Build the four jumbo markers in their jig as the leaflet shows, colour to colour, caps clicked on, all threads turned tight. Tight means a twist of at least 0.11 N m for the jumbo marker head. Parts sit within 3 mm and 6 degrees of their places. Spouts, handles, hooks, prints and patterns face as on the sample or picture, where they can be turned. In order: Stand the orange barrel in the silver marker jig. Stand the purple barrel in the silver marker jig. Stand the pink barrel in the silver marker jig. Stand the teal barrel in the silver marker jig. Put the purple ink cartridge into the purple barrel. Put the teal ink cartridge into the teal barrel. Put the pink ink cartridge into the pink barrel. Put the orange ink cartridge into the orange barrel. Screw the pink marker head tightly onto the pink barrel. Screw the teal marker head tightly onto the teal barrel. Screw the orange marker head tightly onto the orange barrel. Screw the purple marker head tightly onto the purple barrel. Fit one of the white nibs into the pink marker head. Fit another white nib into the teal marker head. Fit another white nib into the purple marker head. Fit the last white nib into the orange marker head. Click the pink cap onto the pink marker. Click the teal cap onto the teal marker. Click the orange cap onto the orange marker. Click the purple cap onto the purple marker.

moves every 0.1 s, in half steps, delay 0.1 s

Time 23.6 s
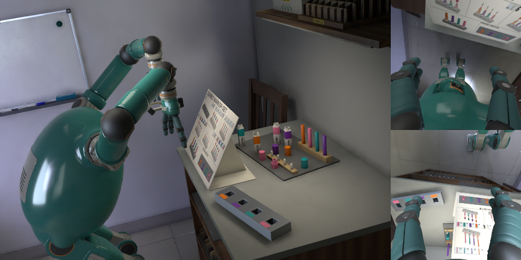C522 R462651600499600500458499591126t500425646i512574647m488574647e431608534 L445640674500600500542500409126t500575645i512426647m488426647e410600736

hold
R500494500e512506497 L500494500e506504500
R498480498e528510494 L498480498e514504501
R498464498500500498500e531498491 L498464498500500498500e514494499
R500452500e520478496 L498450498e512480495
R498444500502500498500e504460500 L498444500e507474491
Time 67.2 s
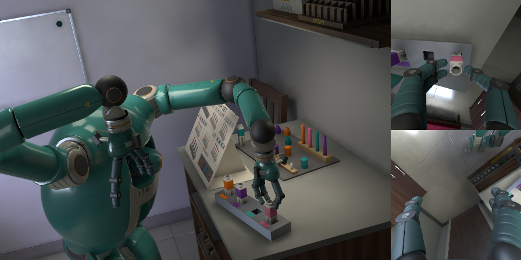C522 R446628478500600501537499593126t500425646i512574647m488574647e375582456 L532685539501600500553500415035t500526645i512475646m488474646e518618610

L518460576500504500500m500497500
L524478595500506502500e507478590
L526490604502508502500
L528492607502508500500
L526494606500506500500
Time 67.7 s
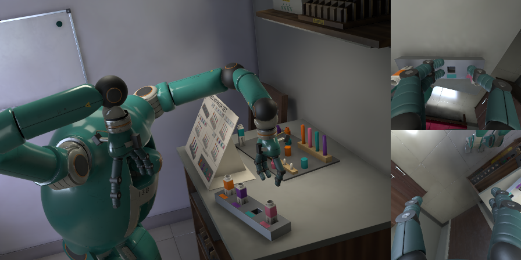C522 R446628478500600501537499593126t500425646i512574647m488574647e375582456 L538678561501600500548500412043t500531645i512470646m488471646e519611630

L525496608500506502500
L526498606502506502500
L526498604502508500500
L526496604500508500500e470492577
L522496605500506500500e465486576
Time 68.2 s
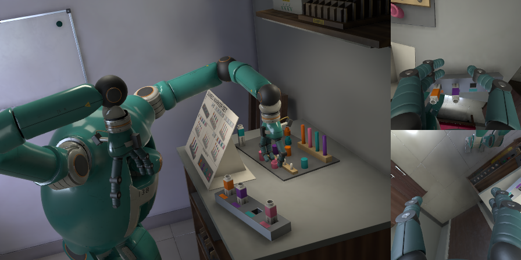C522 R446628478500600501537499593126t500425646i512574647m488574647e375582456 L544677590501600500542500409043t500531645i512470646m488471646e514611655

L515496608500506500500
L511498609502506500500
L505496608500506500500
L497496608500508500500
L490498610502508500500
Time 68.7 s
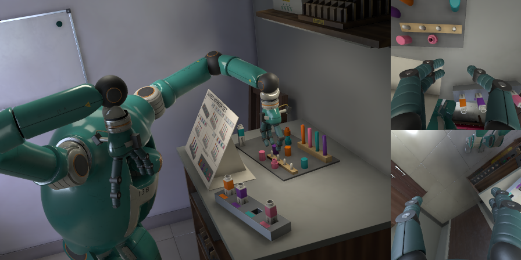C522 R446628478500600501537499593126t500425646i512574647m488574647e375582456 L547676619500600500537500407043t500531645i512470646m488471646e503608675

L484496607502508500500
L477496605500506500500
L470496606500506500500
L465498603500506500500
L463498602500506502500
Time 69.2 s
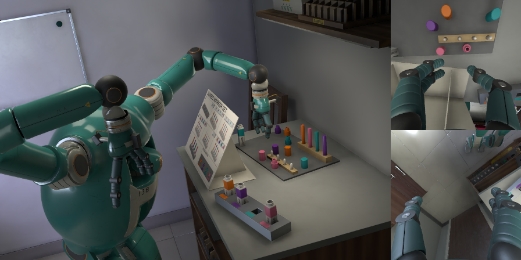C522 R446628478500600501537499593126t500425646i512574647m488574647e375582456 L541675648501600501530500405043t500531645i512470646m488470646e485605692

L463496602502506502500
L463496602502508500500
L461498602500508500500e426490527
L461500604500506500500e429494523
L463502600500506500500
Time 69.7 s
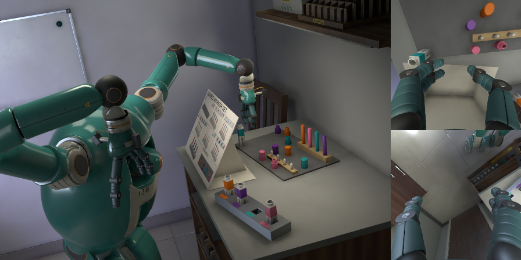C522 R446628478500600501537499593126t500425646i512574647m488574647e375582456 L530674676500600500524500403043t500531645i512470646m488470646e465601701

L464506598502506500500
L468512587502506500500
L474514570502506500500
L485518542
L491520521
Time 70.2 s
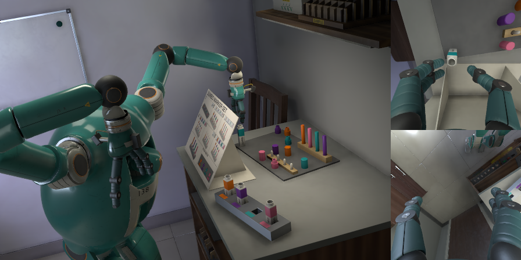C522 R446628478500600501537499593126t500425646i512574647m488574647e375581456 L522676698500600501519501402043t500531645i512470646m488470646e451599704

L499516506
L500508500
L500504498
L500504500
hold
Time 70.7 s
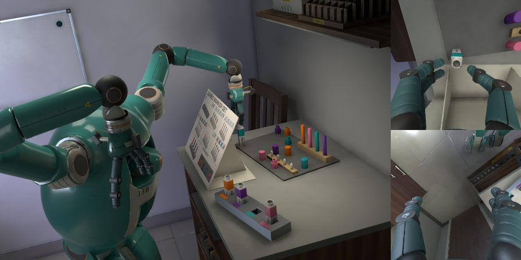C522 R446628478500600501537499593126t500425646i512574647m488574647e375581456 L521679699500600501519501402043t500531645i512470646m488470646e451599704

hold
hold
L500510498t500497500i500502500m500502500
L500522498500498500500t500486497i500510498m500510498
L500534500t500495499i500504499m500503499
L500540500t500485495i500513497m500512497e510510500
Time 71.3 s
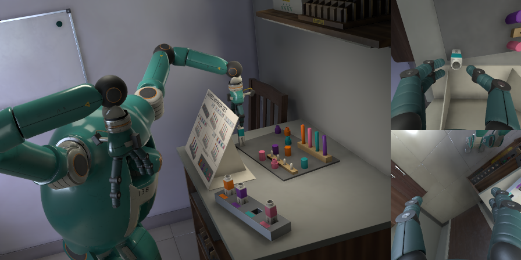C522 R446628478500600501537499593126t500425646i512574647m488574647e375581456 L521682699500600501519502402036t500526645i512473646m488473646e452599704

L500534500t500506502i500497502m500497502
L500524500i500496502m500496502
L500516500t500510503i500493502m500494502
L500510500t500504501i500497500
L500504500m500499500
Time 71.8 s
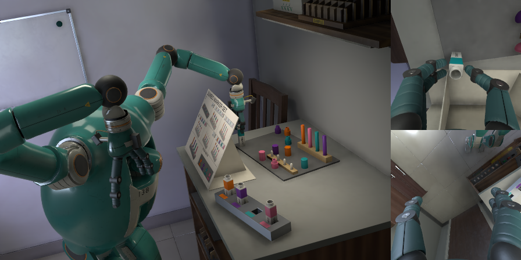C522 R446628478500600501537499593126t500425646i512574647m488574647e375582456 L521690699500600501520501402036t500527645i512474647m488474647e455601704

hold
hold
hold
hold
hold
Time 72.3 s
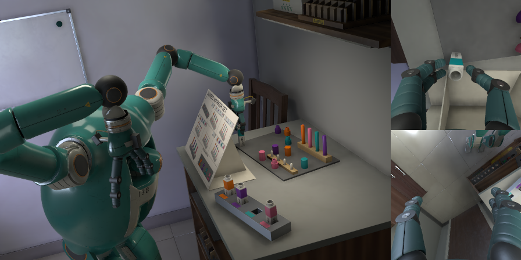C522 R446628478500600501537499593126t500425646i512574647m488574647e375582456 L521690699500600501520501402038t500528646i512473647m488473647e455601704

hold
Lt500495500i500505500m500505500
hold
Lt500494500i500505500m500505500
Lt500495500i500505500m500505500
Lt500495499i500503499m500504499
Lt500484494i500512496m500513496
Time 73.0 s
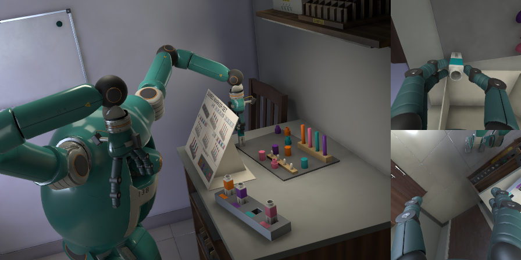C522 R446628478500600501537499593126t500425646i512574647m488574647e375582456 L521690699500600501520501402026t500522646i512478647m488479647e455601704

Lt500478490i500517494m500518493
Lt500481491i500515495m500516494
L500492498t500482493m500515495
L501476496t500483493
L504458482500498500500
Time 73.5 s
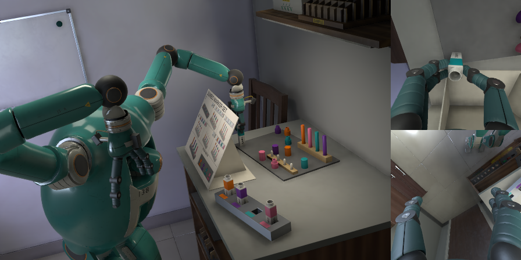C522 R446628478500600501537499593126t500425646i512574647m488574647e375582456 L521690699500600501520502402020t500518644i512481646m488481646e455601704

L509446459500494500500i500514496m500514495
L517448434500494500500t500484493i500513496
L521458415498494500500
L524472401498494500500
L525482397500494502500t500485494m500513496
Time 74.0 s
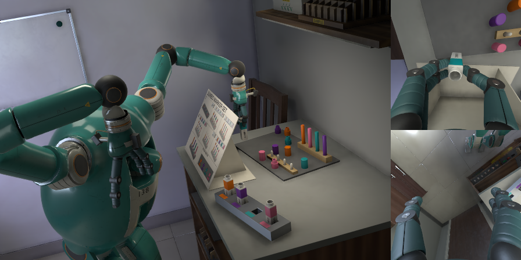C522 R446628478500600501537499593126t500425646i512574647m488574647e375582456 L525677686500600501524501403021t500519644i512481646m488481646e456600703

L525490395500494502500i500512496
L527494395500492500500
L527494395500492500500t500486495
L525494397498494500500
L525494395498494500500
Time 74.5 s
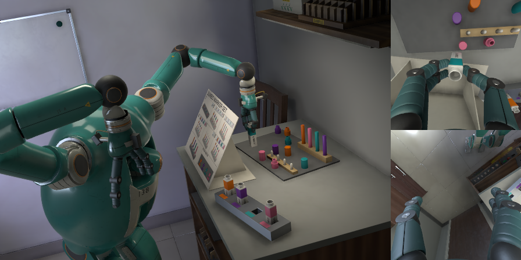C522 R446628478500600501537499593126t500425646i512574647m488574647e375582456 L532674658500600502530502405021t500519645i512481646m488481646e472602699

L525494395500494500500t500486495i500511496m500511496e575510455
L525494395500494500500t500487495i500510497
L525494395500492500500m500510497
L523496397500492500500t500488496i500509497
L521494394498494500500
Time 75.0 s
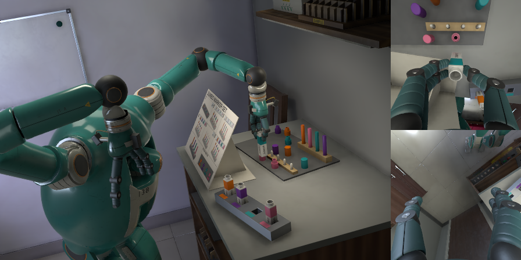C522 R446628478500600501537499593126t500425646i512574647m488574647e375582456 L539673630500600501536501407021t500519645i512481646m488481646e493606686

L513494394498494500500
L505494393500494500500
L497494393500494498500t500489496i500508497m500509497
L491494393500494498500e542500421
L480494395498492500500t500490496e537496418
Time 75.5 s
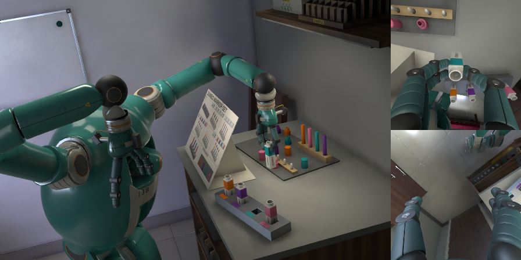C522 R446628478500600501537499593126t500425646i512574647m488574647e375582456 L542671601500600501541501409021t500519645i512481646m488481646e509608666

L470494397498492500500i500508498e530496421
L461496401500494500500e523494423
L452496403500494500500t500488496i500509498
L447502406500494500500
L446510410500494500500
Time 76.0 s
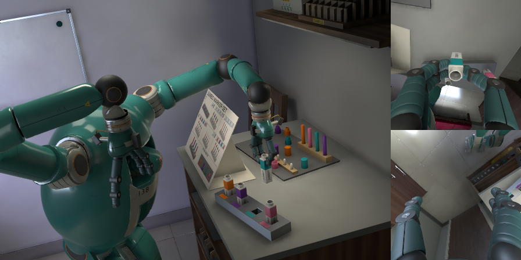C522 R446628478500600501537499593126t500425646i512574647m488574647e375581456 L534670574500600501547501412021t500519645i512481646m488481646e516607645

L454516420498494500500
L465528437498494500500t500490496i500508497
L476534460t500491497m500508497
L488530481500498500500i500507497
L497520495
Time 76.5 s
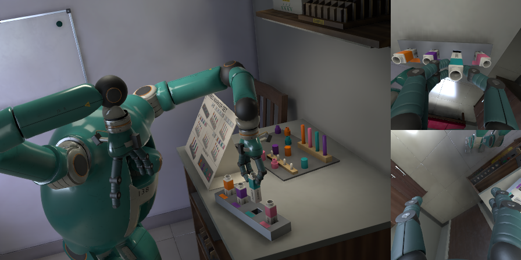C522 R446628478500600501537499593126t500425646i512574647m488574647e375581456 L523676555500600501552500414021t500520645i512481646m488481646e519610628

L500512500t500490497
L500506500t500489496i500508497m500509497
L500504500t500488495i500509497
hold
hold
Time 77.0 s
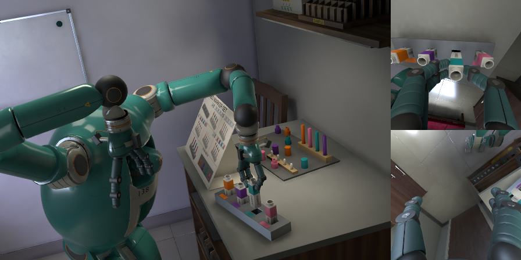C522 R446628478500600501537499593126t500425646i512574647m488574647e375581456 L522679554501600501552500415021t500520645i512481646m488481646e519611627

Lt500487495i500510497m500511496
Lt500485495i500511497
Li500511496m500512496
L500506500
L502516502500498500500t500486494m500511496
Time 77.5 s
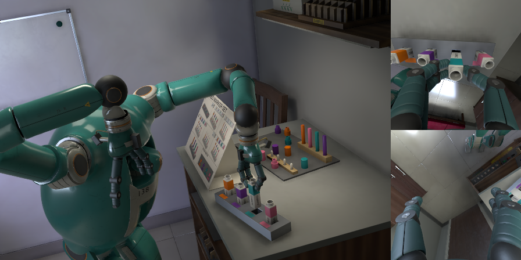C522 R446628478500600501537499593126t500425646i512574647m488574647e375581456 L522679554500600501552500415021t500519645i512481646m488481646e519611627

L502522502t500487495i500510497m500510497
L500520500500498502500t500488496i500509497m500509497
L500520500t500489496
L500522500i500508497
L500524500t500490496
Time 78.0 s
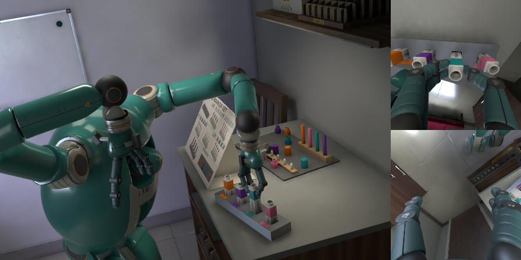C522 R446628478500600501537499593126t500425646i512574647m488574647e375581456 L523685554500600500553501415021t500519645i512481646m488481646e519614627

L500528500m500508497
L500528500
L500520500t500488496m500509497
L500510500t500486495i500510497m500510497
Lm500511497
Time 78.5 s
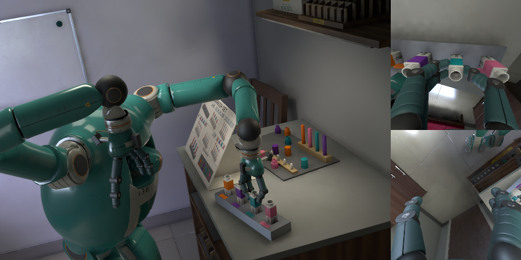C522 R446628478500600501537499593126t500425646i512574647m488574647e375581456 L523691554500600501553501415021t500520645i512481646m488481646e520618626

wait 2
Lt500493498i500505499m500505499
L500500500t500499500i500501500m500500499
L500498500t500502500i500499500m500498500
L500492500t500503500i500497500m500497500
L500478500t500503500i500496500m500496500
L502464502t500507500i500493500m500493500
L513454515502502498500e497468514
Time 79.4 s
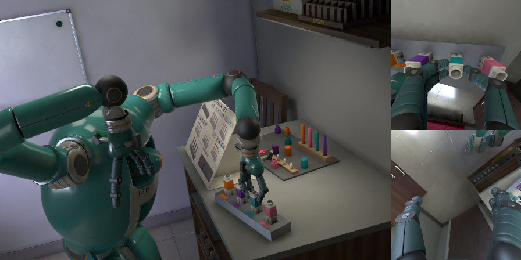C522 R446628478500600501537499593126t500425646i512574647m488574647e375581456 L523689554500600500553501415028t500523645i512478646m488478646e520617627

L528448531503502497500
L548458552503502497500
L562470569503504497500
L569486579503504497500
L571490579503504495500i500499500
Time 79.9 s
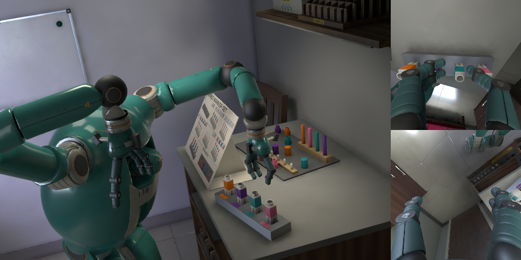C522 R446628478500600501537499593126t500425646i512574647m488574647e375582456 L532678565502600502551501414039t500529645i512473646m488473646e518610636

L571492577503504495500
L571492577503504495500
L571494579504504493500e489494543
L571494577504504493500e487494540
L571492577501504494500e488496536
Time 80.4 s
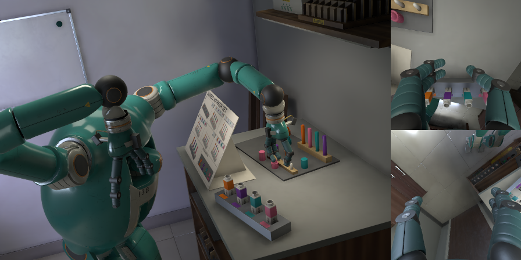C522 R446628478500600501537499593126t500425646i512574647m488574647e375582456 L551675586507600505548501412040t500529645i512472646m488472646e516610650

L569494577501504494500
L571494577503504495500
L571494577503504495500
L571494579504504493500
L571494579504504493500
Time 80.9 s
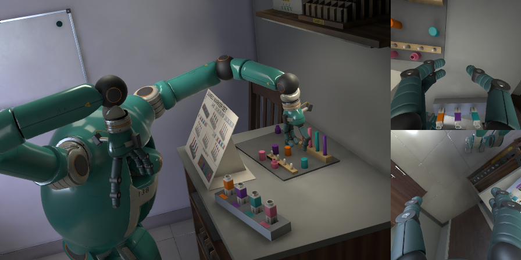C522 R446628478500600501537499593126t500425646i512574647m488574647e375582456 L570673607512599507545501411040t500529645i512472646m488472646e513610658

L571494577503504495500
L571494577501504496500
L569498577500504498500
L567502574500504498500
L556510562
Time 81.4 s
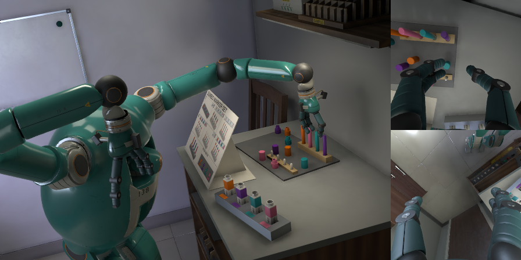C522 R446628478500600501537499593126t500425646i512574647m488574647e375582456 L589672629515599507542500409040t500529645i512472646m488472646e514613658

L545514547500502498500
L526516528
L511518513
L503514503
L502508500
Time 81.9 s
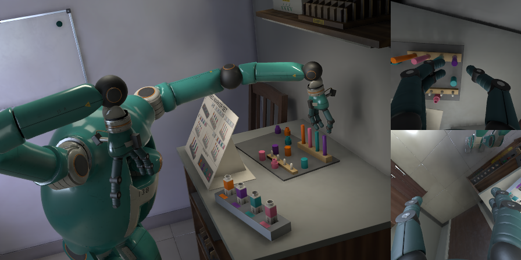C522 R446628478500600501537499593126t500425646i512574647m488574647e375582456 L598676640516599507540500408040t500529645i512472646m488472646e516618652

L500504500
hold
hold
hold
L502514498t500495500i500504500m500505500
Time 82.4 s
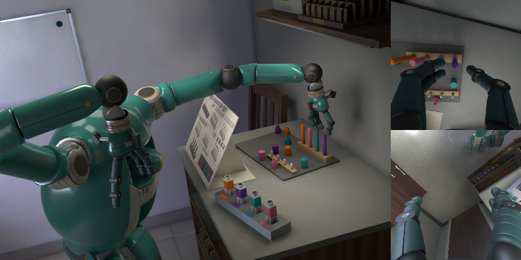C522 R446628478500600501537499593126t500425646i512574647m488574647e375582456 L598677640516598507540500408040t500529645i512472646m488472646e517618652

L502526498
L500530498t500495500i500504500
L500526498t500495500i500504500m500504500
L500518498i500504500m500504500
L500512500i500504500
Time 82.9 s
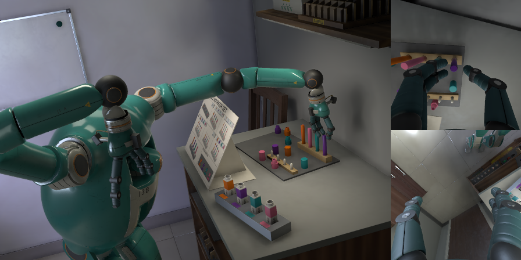C522 R446628478500600501537499593126t500425646i512574647m488574647e375582456 L599683640516598507540500408028t500522645i512477646m488478646e517621651

Lt500493498i500505499m500505499
Lt500499500i500502500m500501500
Lt500501500
Lt500503501
Lt500492501i500508501m500507501
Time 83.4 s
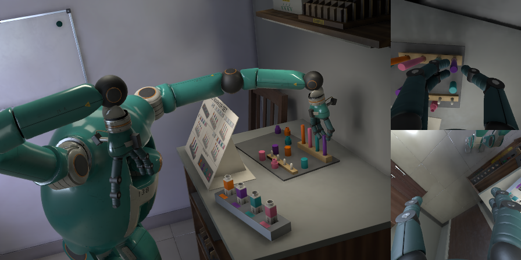C522 R446628478500600501537499593126t500425646i512574647m488574647e375582456 L599684640516598507540500408021t500519645i512481646m488481646e517622651

hold
hold
hold
Lt500498499i500502499m500502499
Lt500497498i500503498m500503498
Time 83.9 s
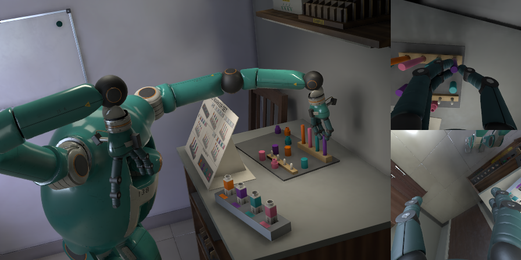C522 R446628478500600501537499593126t500425646i512574647m488574647e375582456 L599684640516598507540500408008t500512646i512488647m488487647e517622651

Lt500495498i500504498m500504498
Lt500495497i500504498m500505498
Lt500494497
Li500504499m500506498
hold
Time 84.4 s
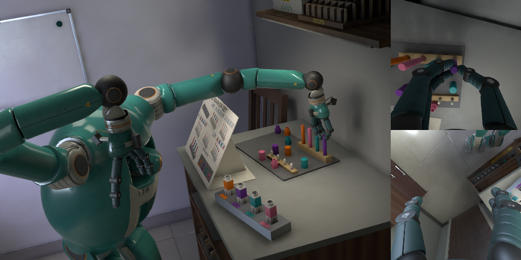C522 R446628478500600501537499593126t500425646i512574647m488574647e375582456 L599684640516598507540500408005t500511645i512489646m488488646e517622651

hold
L500484500
L497468497
L483452486500502500500
L465446472
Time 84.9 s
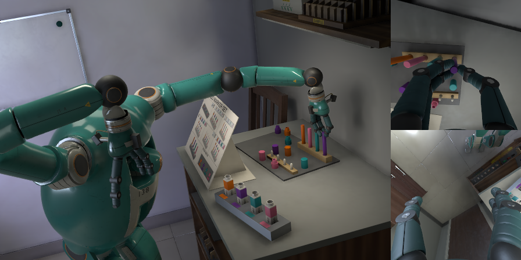C522 R446628478500600501537499593126t500425646i512574647m488574647e375582456 L598680639516598507540500408005t500511645i512489646m488489646e517620652

L446450457500502500500e478454542
L430460446
L422468438500502502500
L420476435
L420476435500502502500
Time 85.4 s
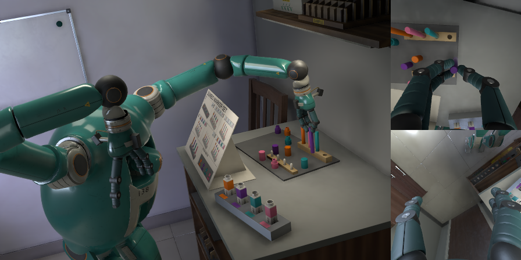C522 R446628478500600501537499593126t500425646i512574647m488574647e375581456 L582668626517598507538500408005t500511645i512489646m488489646e511610662

L420476435500504502500
L420476435
L418478435
L420478435500502502500e497478493
L422478438500504502500
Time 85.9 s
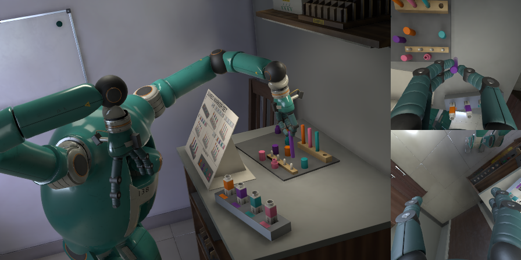C522 R446628478500600501537499593126t500425646i512574647m488574647e375581456 L560662608517598507536500407005t500511645i512489646m488489646e508605665

L420476437
L420476435
L422478436500502502500
L422478438
L420478437500502500500
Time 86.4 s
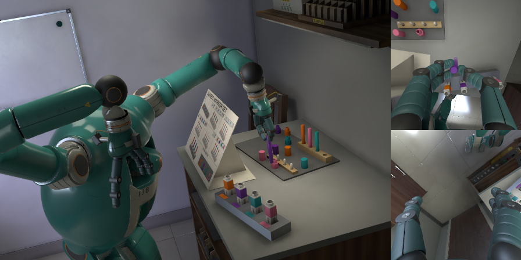C522 R446628478500600501537499593126t500425646i512574647m488574647e375582456 L539656591517598506534500406005t500511645i512489646m488489646e510600659

L420478435500504500500e509474451
L422482438
L424486438
L436496449500502502500
L449504460
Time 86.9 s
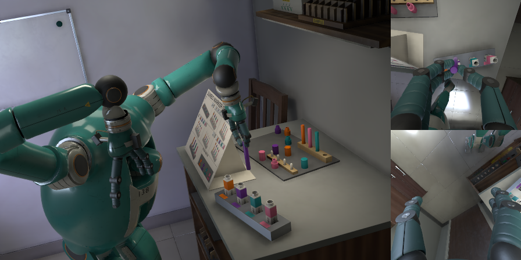C522 R446628478500600501537499593126t500425646i512574647m488574647e375582456 L518651574517598506532500405005t500511645i512489646m488489646e512595646

L469510475
L486514489
L497514497
L500510500
hold
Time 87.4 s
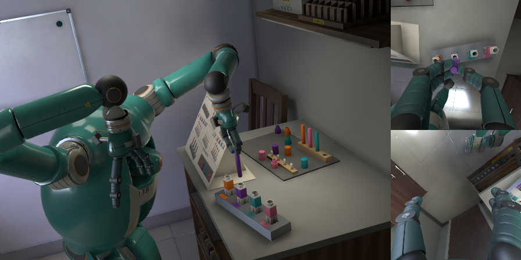C522 R446628478500600501537499593126t500425646i512574647m488574647e375582456 L512654569517598506532500405005t500511645i512489646m488489646e514595639

hold
L500500500
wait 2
L502510500
L502520502502500502500
L502526502503500505500
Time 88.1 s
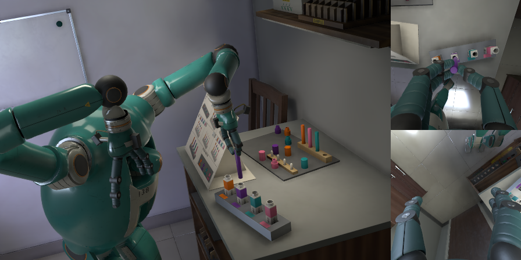C522 R446628478500600501537499593126t500425646i512574647m488574647e375582456 L513656569517598506532500405005t500511645i512489646m488489646e514595639

L502524500
L502520500502500502500
L500518500
L500522500
L500530500e503508503
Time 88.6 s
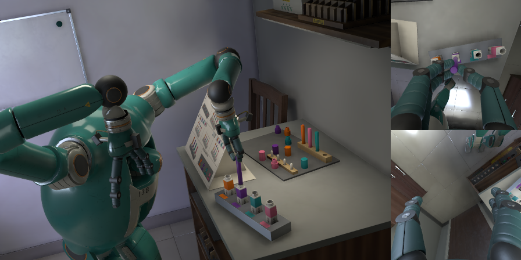C522 R446628478500600501537499593126t500425646i512574647m488574647e375582456 L513662570514599507532503405005t500511645i512489646m488489646e515599638

L500544500497500505500e505518505
L500556500493500511500e508530512
L502564502493500515500
L504564501492500517500
L504550501493500513500
